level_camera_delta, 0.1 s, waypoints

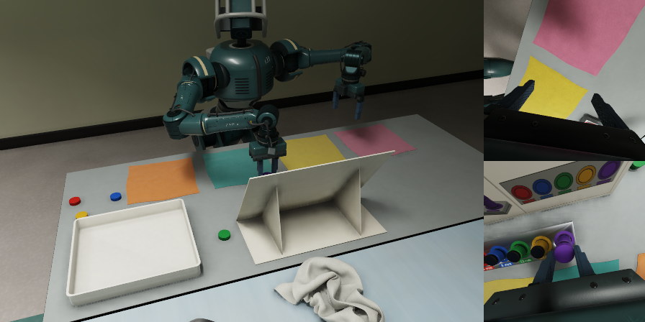R 67 707 1052, 0 100 0, -96 0 -30, 36. L 396 637 1385, 0 100 1, 52 1 -85, 110. Base. Camera 807, -1 53 85, 100 2 0

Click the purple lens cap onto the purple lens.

R500502500500500500465 L500500500500501500500 B500500500
